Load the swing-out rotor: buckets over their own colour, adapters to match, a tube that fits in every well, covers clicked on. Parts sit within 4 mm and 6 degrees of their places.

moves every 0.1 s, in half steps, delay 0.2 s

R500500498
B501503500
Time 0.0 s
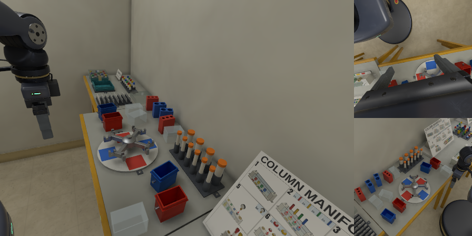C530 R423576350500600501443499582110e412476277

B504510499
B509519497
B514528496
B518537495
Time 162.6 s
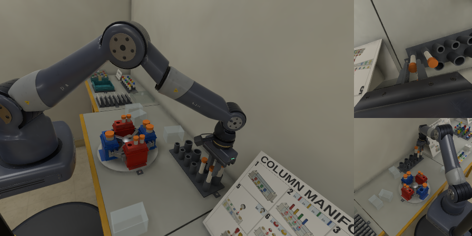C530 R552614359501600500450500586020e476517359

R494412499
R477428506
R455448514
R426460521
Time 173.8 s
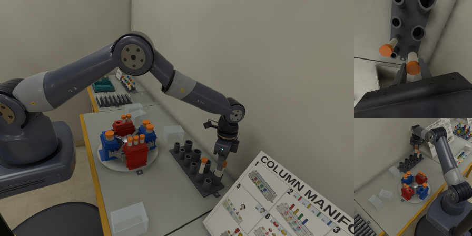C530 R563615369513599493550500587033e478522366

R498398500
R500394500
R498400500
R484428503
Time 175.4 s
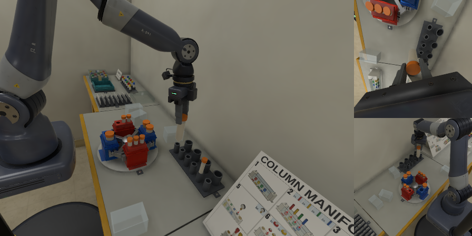C530 R513577382513599493550499587033e429481367

R395490527
R395490527
R397492525
R397492525
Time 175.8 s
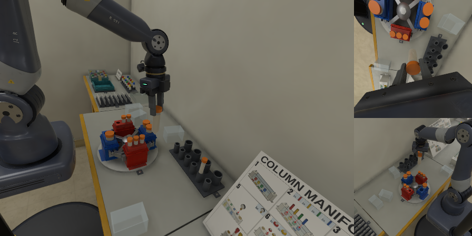C530 R493575387513599493550500587033e416477365

R397492525
R395494527
R397496527
R403500525
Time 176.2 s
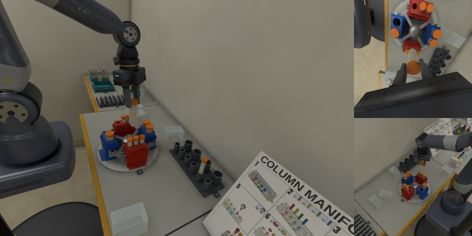C530 R468573393513599493550499587033e396476356

R414506522
R445526513500500502500
R475546508
R494558503
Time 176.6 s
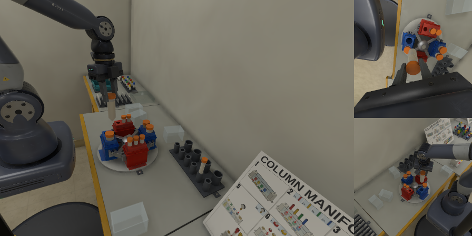C530 R448575398513599493550499587033e390477348

R500554500
R500540498
R502522500
R500510500
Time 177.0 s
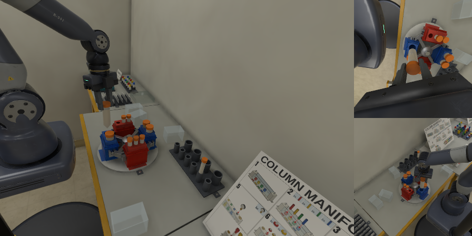C530 R446585399512599493550500587033e394476353

hold
hold
hold
hold
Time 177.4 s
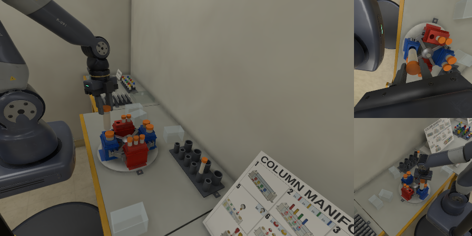C530 R446588399512599493550500587033e396476355

hold
R504500498
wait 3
R502502500
R502508500
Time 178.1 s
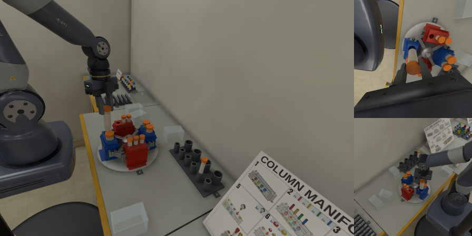C530 R447588399512599493550500587033e396476355

R500510500
R500514498
R500522498
R500534498
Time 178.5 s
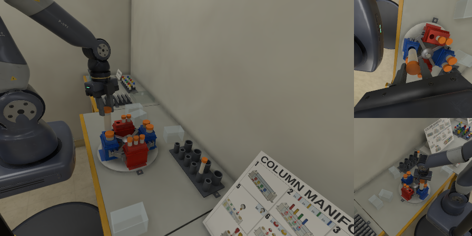C530 R447591399512599493550500587033e398476357

R498552498
R500568498
R500568500500498500500
R500558500
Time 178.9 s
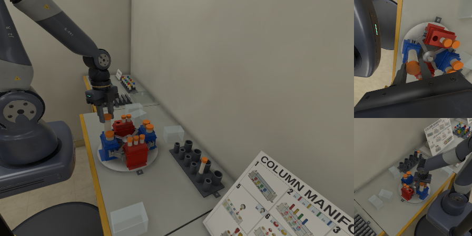C530 R447602399512599493550500587033e406476366

R498540498
R500524498
R500512498
R500506498
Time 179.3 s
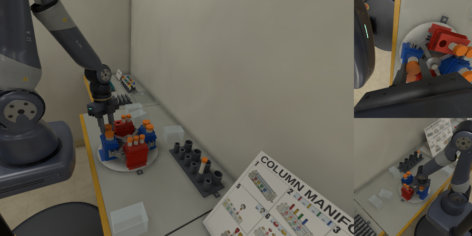C530 R447612399512599493549500587033e414478375

hold
hold
R500500500500500500512
hold
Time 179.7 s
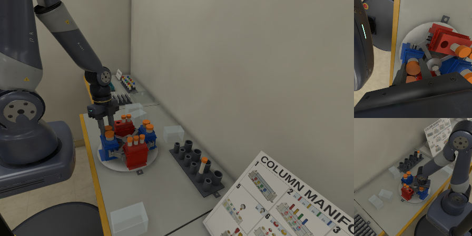C530 R447613399512599493549500587033e415479375

hold
hold
hold
R500500498
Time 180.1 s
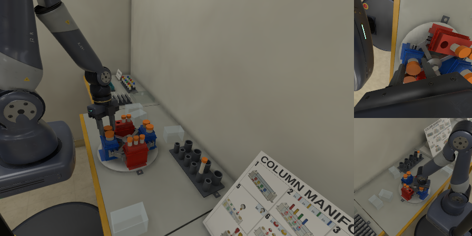C530 R447613399512599493549500587045e415479376

hold
hold
R500470498
R502444498
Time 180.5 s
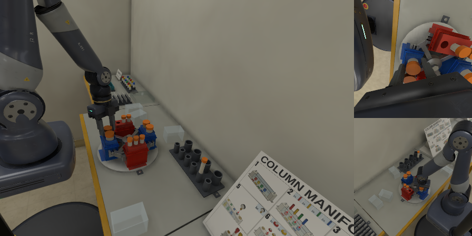C530 R447613399512599493549500587045e415479376

R506444497502496500500
R516460495502490502488
R533478491500482504500
R547490486500476504500
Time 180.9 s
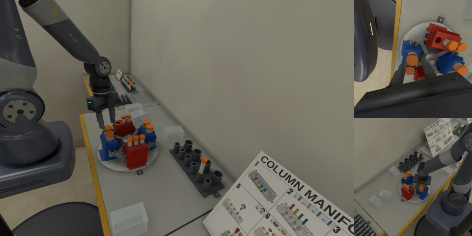C530 R448603399512599494547499588045e407476367

R570496480502474502500
R591498474502474502500
R601500471502474504500
R605500470502472504500
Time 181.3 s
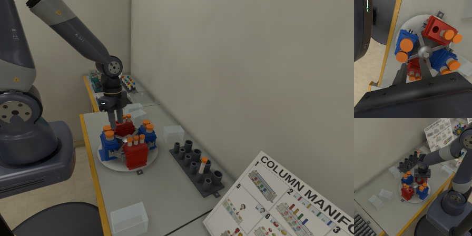C530 R463601394510599497529500596033e412477367

R605502468500472502500
R607502468500472502500
R607504468500474502500
R605504468500474502500
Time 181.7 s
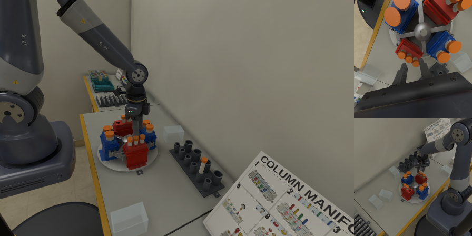C530 R486601388508600500509500600033e427481368

R605504468500472502500
R605504470500472502500
R607506468500472502500
R607506468500472502500
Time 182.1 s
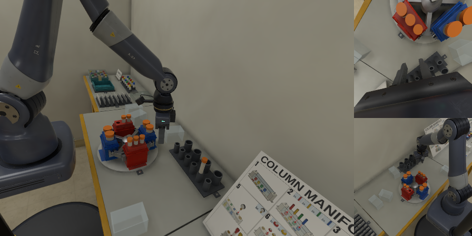C530 R509602381505600501488500599033e443488367

R607506468500472502500
R601506469500474502500
R589508470500476502500
R572508477498478502500
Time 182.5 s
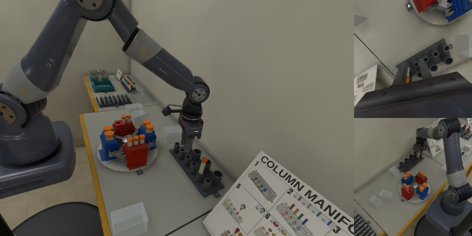C530 R532603374502600502468499595033e460499365

R554506483498478500500
R535506489498478500500
R521504492500484500500
R511504495500492500500
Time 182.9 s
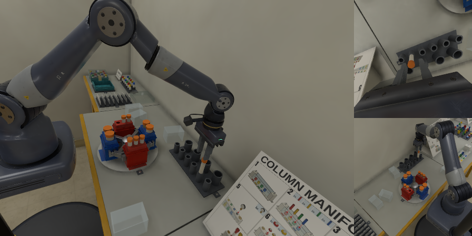C530 R544605370501600501454500589033e468507364

R502502498
hold
hold
hold
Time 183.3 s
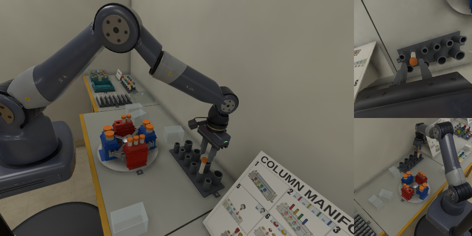C530 R546606369500600501449500586033e470510363

hold
hold
R496498500
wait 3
R498510498
R498524498
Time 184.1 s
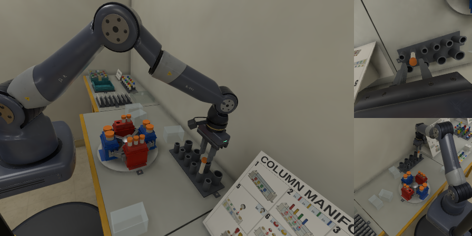C530 R546606369501600501450500586033e470510364

R498532498
R498532500
R498522500
R498512500
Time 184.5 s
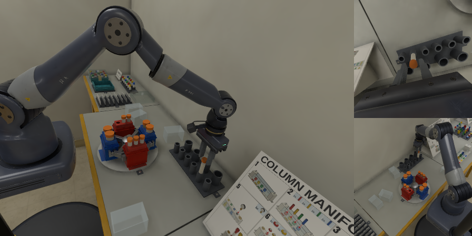C530 R546611369500600501450500586033e472512364

hold
hold
R498498500500500500482
hold
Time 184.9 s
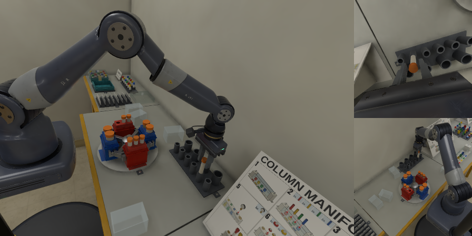C530 R546614369501600501450500586033e472513364

hold
hold
hold
R498498498500500500494
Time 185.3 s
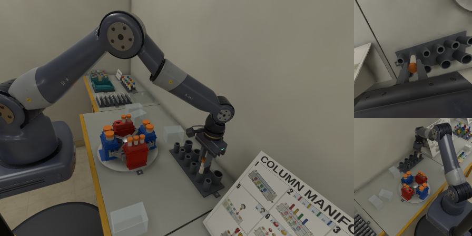C530 R546614369500600501450500586020e472513364

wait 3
R498470500
R498438500
R500414500
R496410502
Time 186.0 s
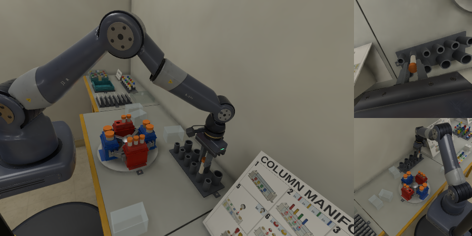C530 R546610369500600501450500586020e470510363

R479428510
R458452520
R432466536
R413468546
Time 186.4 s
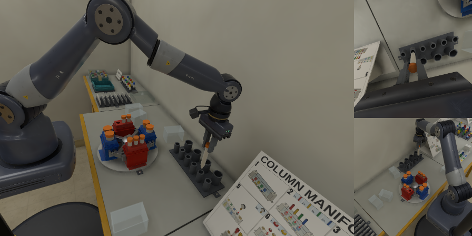C530 R543594371501600501450500586020e463502364

R403468549
R403470549
R403470549
R403470549
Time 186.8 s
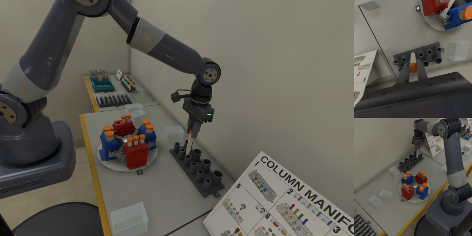C530 R527588379501600500450500586020e452493367

R405470550
R405472550
R403472549
R405472550
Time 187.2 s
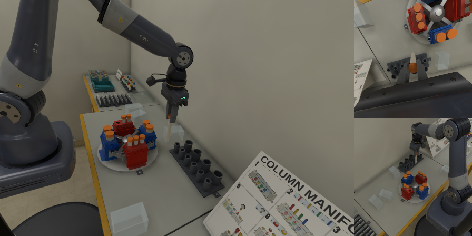C530 R504581392501600500450500586020e430482369

R407472550
R403472549
R405474550
R403476551
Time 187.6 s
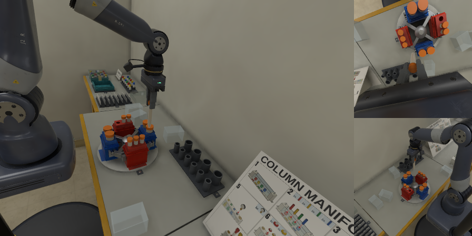C530 R484575403501600500450500586020e415477367

R405478550
R407482548
R418488545
R430500538
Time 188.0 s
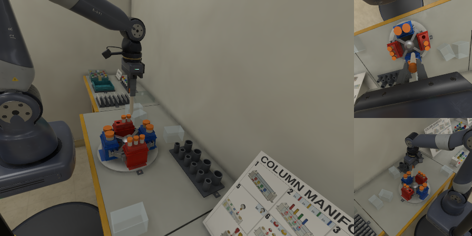C530 R465571412501600500450500586020e406476364

R460532522500500502500
R487562507
R500572500
R502564500
